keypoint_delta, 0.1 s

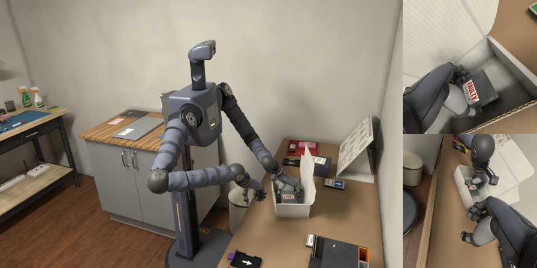R 167 834 1111, -1 100 0, 80 1 60, 35, tips 15 22 125, 21 72 125, 4 72 126, -12 72 121, -28 75 109. L 380 947 1266, 0 100 0, -99 0 12, 73, tips 15 -2 124, 21 -90 125, 4 -91 125, -12 -91 121, -27 -86 109. Base. Camera 1789, -3 41 91, 100 7 0

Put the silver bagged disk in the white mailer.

R500500500496500498503500503t500500500i500500500m500500500r500500500l500499500 L499514501516500497486500501t500482500i500509500m500505500r500503500l500500500 B500500500
